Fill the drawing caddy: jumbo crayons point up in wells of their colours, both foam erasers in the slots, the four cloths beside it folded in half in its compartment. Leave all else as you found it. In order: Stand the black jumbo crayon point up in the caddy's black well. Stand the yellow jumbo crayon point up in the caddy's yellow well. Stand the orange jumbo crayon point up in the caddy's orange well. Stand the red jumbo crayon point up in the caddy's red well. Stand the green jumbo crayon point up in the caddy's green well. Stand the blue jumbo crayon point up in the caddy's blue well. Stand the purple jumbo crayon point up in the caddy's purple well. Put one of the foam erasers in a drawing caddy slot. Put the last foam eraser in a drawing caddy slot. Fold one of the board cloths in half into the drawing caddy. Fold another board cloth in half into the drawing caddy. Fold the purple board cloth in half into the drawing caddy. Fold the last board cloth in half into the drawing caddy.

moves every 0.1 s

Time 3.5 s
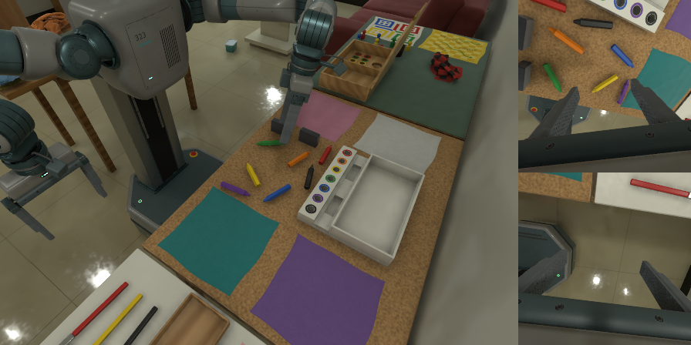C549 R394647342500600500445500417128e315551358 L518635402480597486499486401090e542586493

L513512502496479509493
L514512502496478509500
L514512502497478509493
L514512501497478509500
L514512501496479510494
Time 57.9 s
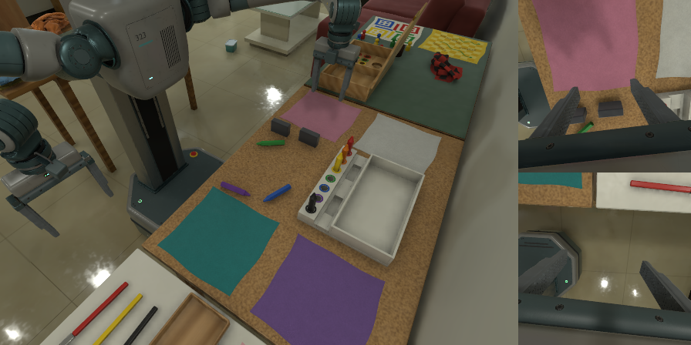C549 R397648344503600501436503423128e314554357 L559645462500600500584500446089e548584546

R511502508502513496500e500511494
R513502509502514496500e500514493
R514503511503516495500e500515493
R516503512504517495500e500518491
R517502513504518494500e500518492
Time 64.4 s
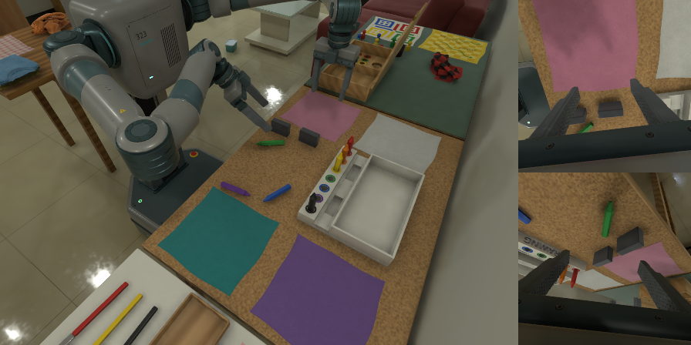C549 R508649436564577504493500600112e446601351 L559645462500600500584500446089e548584546

R503530500
R503534500500500499492e497529501
R503536501e496528499
R502536501500500499492e496528501
R501536500e494528500
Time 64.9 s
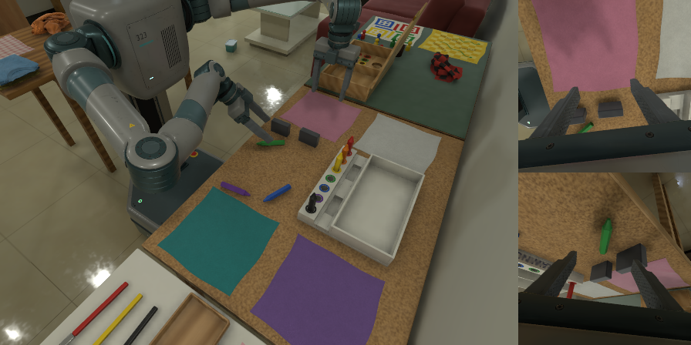C549 R509664436564577504493500600096e445612352 L559645462500600500584500446089e548584546

R500534500500500500492e494527501
R499531500e493524500
R499525500500500500492
R499518500
R499511500500500500492
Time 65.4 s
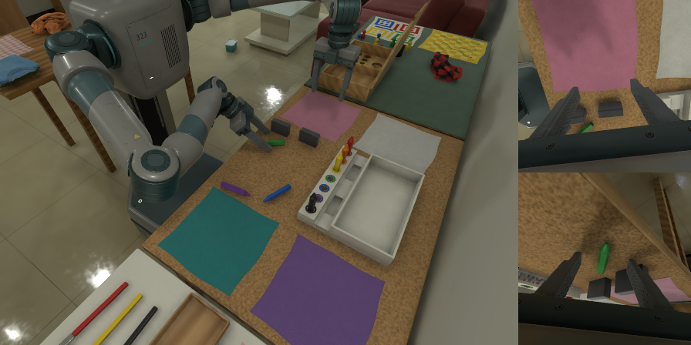C549 R510676436564577504493500600072e443621353 L559645462500600500584500446089e548584546

hold
R499500500500500500492
hold
R499499500500500500492
hold
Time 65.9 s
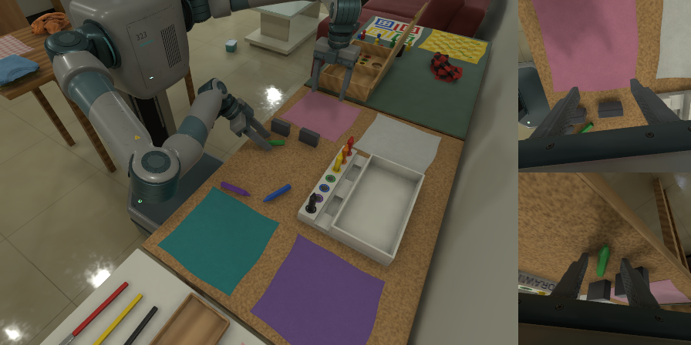C549 R510677436564577504493500600056e443622353 L559645462500600500584500446089e548584546

R499499500501500500492
hold
R499499500500500499492
hold
R499499500500500500492
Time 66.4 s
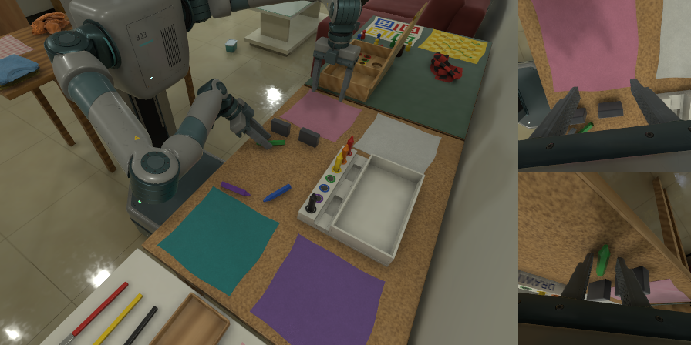C549 R510677436564576504493500600032e442623352 L559645462500600500584500446089e548584546

hold
R499499500500500500492
hold
R498499500500500500492
hold
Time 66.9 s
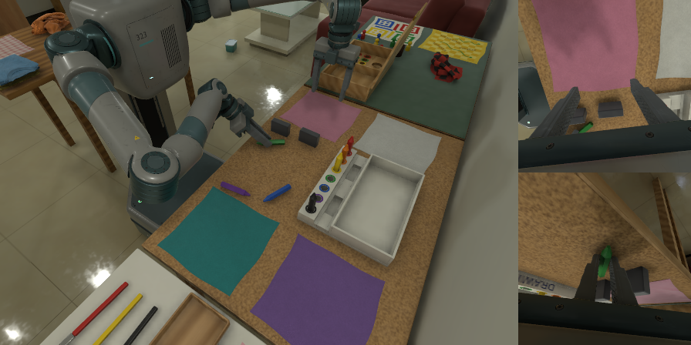C549 R510677436564577504493500600018e443623353 L559645462500600500584500446089e548584546

R499499500500500500492
hold
hold
hold
R499488500
R499475499499499500500e504481498
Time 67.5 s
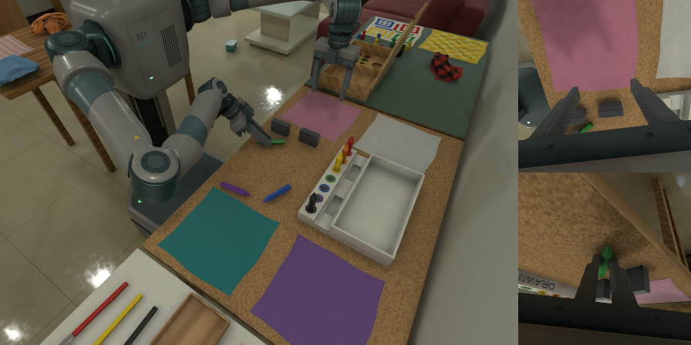C549 R510675436564577504493500600018e443622352 L559645462500600500584500446089e548584546

R501463497496496500500e507465497
R503460495491492501500e508454495
R506465492487488502500
R507473491485485502500
R508480490484484502500
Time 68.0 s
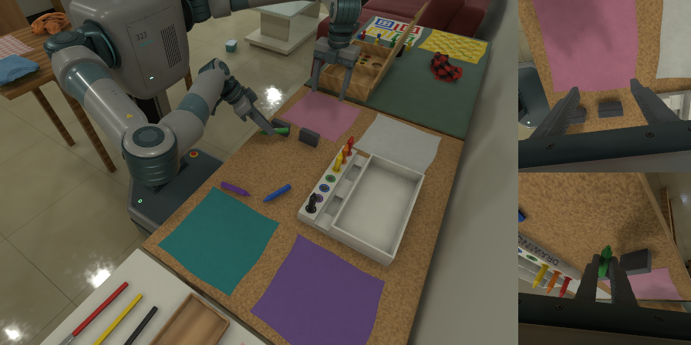C549 R512661434562578502479515597018e446605352 L559645462500600500584500446089e548584546

R507482489484483502500
R508482489484484502500
R507483489484484502500
R507483490483484503500
R508483489483484503500e501465504
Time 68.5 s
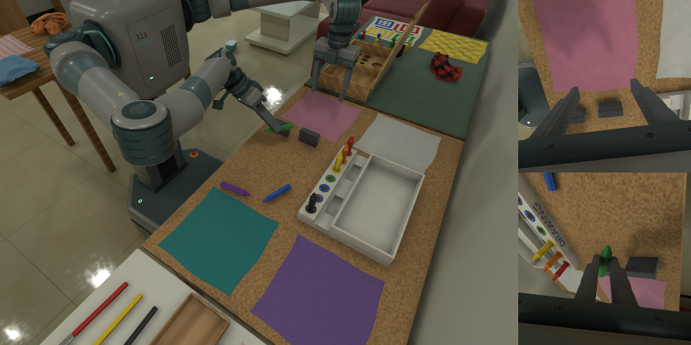C549 R516654429560580497456536582018e446591352 L559645462500600500584500446089e548584546

R508482490483484502500e501466505
R508482489484484502500e499468505
R508483489484484502500
R509484488484483502500
R510488487483483502500
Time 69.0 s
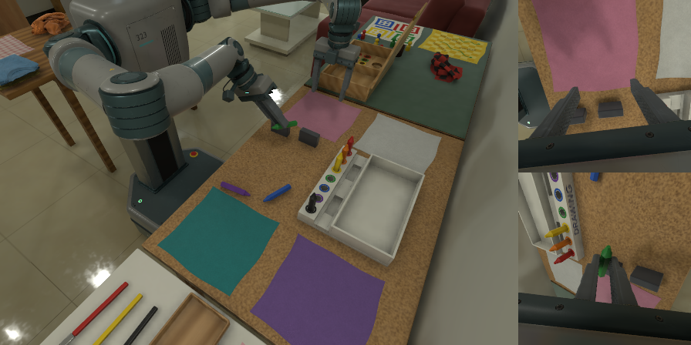C549 R520648424559581492437552558018e446577354 L559645462500600500584500446089e548584546

R511491486483484502500
R511494486483484502500
R512496485484484502500
R512497485484484502500
R513498484484484502500e500486505
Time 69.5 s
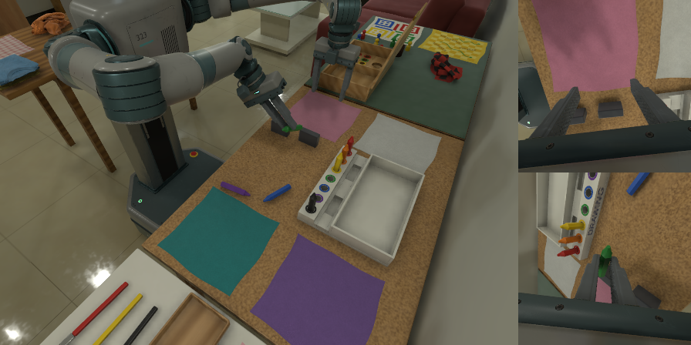C549 R526646418559580486425560527018e446570356 L559645462500600500584500446089e548584546

R513497485483484502500
R513497485483484502500
R513497485483484502500
R513497484484484502500
R513497484484484502500
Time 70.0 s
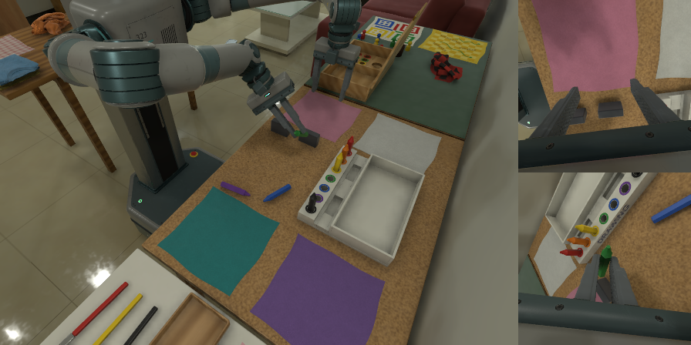C549 R532645412560577481421560493018e446564358 L559645462500600500584500446089e548584546

R513497484484484502500
R513498485483483502500
R513498485483483502500
R513499485483484502500
R513500485484484502500
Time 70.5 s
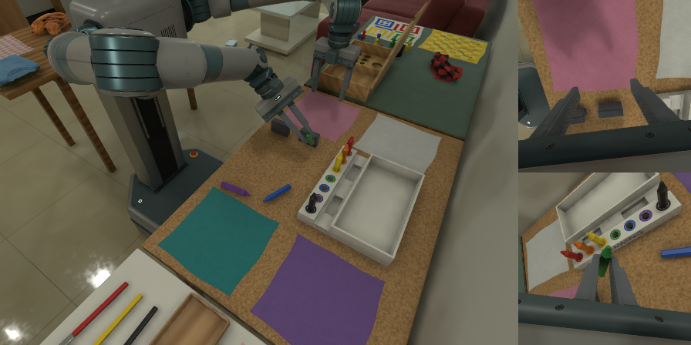C549 R538645405563574478425552460018e446561360 L559645462500600500584500446089e548584546

R513501486484484502500e502493506
R513501485483484502500
R513500486483484502500
R512500486483484502500
R512501486484484502500
